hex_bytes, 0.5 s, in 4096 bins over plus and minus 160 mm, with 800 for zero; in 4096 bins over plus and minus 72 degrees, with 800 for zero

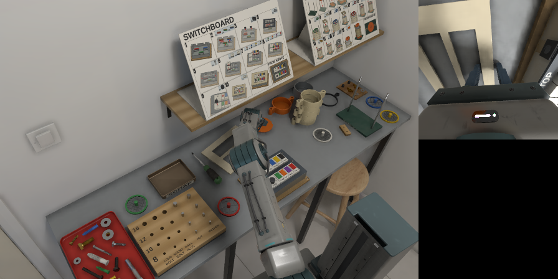R 161 1165 975, -1 100 -1, 73 0 -69, 37. Base. Camera 1182, 0 74 68, 100 0 0

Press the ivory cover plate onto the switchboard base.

7F88058007F9807800FF1800800800
